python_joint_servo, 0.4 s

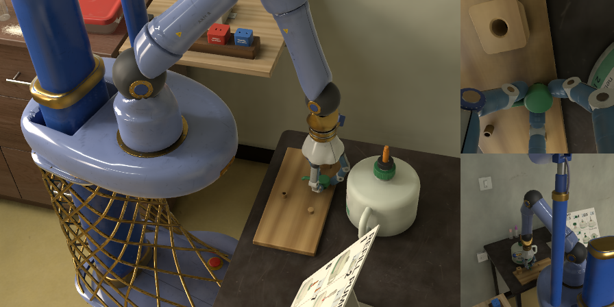R joints -41 42 -17 122 33 20 24, 400 164 36, 1 0 -100, 89 -46 1, 24, tips 0 -19 146, 19 11 145, -16 9 146. Torso joints 503. Base. Camera 932 -885 1328, -42 56 -71, 85 53 -9
arm.servo_j([-0.707, 0.729, -0.289, 2.137, 0.572, 0.343, 0.427])
arm.gripper.move(0.024)
arm.move_thumb(0.000, -0.019, 0.146)
arm.move_index(0.019, 0.011, 0.145)
arm.move_middle(-0.016, 0.009, 0.146)
torso.move(0.503)
base.move(0.000, 0.000, 0.000)

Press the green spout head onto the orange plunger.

arm.servo_j([-0.689, 0.585, -0.276, 2.234, 0.588, 0.266, 0.405])
arm.gripper.move(0.009)
arm.move_thumb(0.000, -0.007, 0.140)
arm.move_index(0.004, 0.002, 0.137)
arm.move_middle(0.001, -0.001, 0.137)
